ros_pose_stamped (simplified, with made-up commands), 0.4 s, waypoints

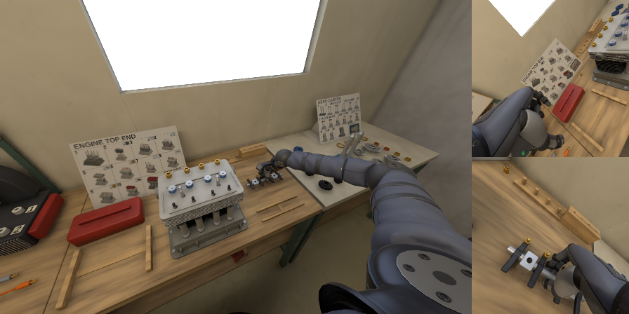R 588 -391 20, -11 1 -99, 99 -1 -11, 6, tips 15 34 124, 23 55 125, 5 55 126, -10 42 57, -22 41 51. L 471 371 351, -1 0 -100, -91 42 1, 43, tips 15 -7 125, 15 -87 126, 6 -43 74, -10 -40 66, -21 -39 60. Base. Head -23 39. Camera 130 -34 626, 72 -31 -63, -39 -92 0
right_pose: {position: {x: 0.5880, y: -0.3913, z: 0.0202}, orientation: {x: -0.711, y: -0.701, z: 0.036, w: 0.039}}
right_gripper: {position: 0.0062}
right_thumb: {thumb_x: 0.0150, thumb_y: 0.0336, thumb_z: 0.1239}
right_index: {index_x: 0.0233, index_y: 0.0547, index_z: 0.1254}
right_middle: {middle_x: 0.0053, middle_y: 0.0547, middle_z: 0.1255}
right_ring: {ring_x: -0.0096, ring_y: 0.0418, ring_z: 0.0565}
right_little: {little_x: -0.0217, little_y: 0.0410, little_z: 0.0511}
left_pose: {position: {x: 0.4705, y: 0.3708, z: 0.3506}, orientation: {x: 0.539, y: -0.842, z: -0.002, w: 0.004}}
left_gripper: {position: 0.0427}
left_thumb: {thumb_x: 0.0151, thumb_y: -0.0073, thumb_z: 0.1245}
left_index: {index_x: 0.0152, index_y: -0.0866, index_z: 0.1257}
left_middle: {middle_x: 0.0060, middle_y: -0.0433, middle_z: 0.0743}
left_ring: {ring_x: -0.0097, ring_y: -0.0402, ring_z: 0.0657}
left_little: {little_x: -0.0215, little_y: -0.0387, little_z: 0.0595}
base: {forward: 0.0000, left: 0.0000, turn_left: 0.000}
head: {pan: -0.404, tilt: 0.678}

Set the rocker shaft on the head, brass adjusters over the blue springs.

right_pose: {position: {x: 0.5874, y: -0.3911, z: 0.0366}, orientation: {x: -0.712, y: -0.700, z: 0.037, w: 0.036}}
right_gripper: {position: 0.0000}
right_thumb: {thumb_x: 0.0163, thumb_y: 0.0502, thumb_z: 0.1181}
right_index: {index_x: 0.0215, index_y: 0.0459, index_z: 0.1225}
right_middle: {middle_x: 0.0051, middle_y: 0.0462, middle_z: 0.1213}
right_ring: {ring_x: -0.0106, ring_y: 0.0427, ring_z: 0.0556}
right_little: {little_x: -0.0217, little_y: 0.0419, little_z: 0.0512}
left_pose: {position: {x: 0.4696, y: 0.3713, z: 0.3512}, orientation: {x: 0.539, y: -0.842, z: -0.002, w: 0.003}}
left_gripper: {position: 0.0424}
left_thumb: {thumb_x: 0.0153, thumb_y: -0.0071, thumb_z: 0.1247}
left_index: {index_x: 0.0152, index_y: -0.0868, index_z: 0.1257}
left_middle: {middle_x: 0.0060, middle_y: -0.0433, middle_z: 0.0736}
left_ring: {ring_x: -0.0098, ring_y: -0.0395, ring_z: 0.0649}
left_little: {little_x: -0.0213, little_y: -0.0386, little_z: 0.0595}
base: {forward: 0.0001, left: 0.0000, turn_left: -0.001}
head: {pan: -0.401, tilt: 0.679}
